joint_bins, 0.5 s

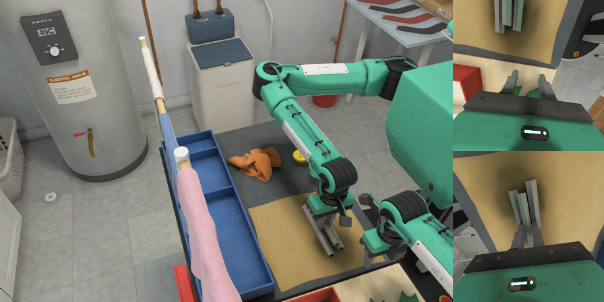R joints 96 14 -95 112 93 -85 8, 437 42 39, 0 -1 -100, 100 0 0, 16. L joints 95 54 -88 139 96 -91 -6, 380 197 74, 0 -1 -100, -100 1 0, 45. Torso joints 489. Base. Camera 831 517 923, -17 -68 -71, -95 29 -5

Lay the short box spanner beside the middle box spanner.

124 128 125 127 123 130 128 23 128 128 128 128 128 128 128 104 128 128 128 128
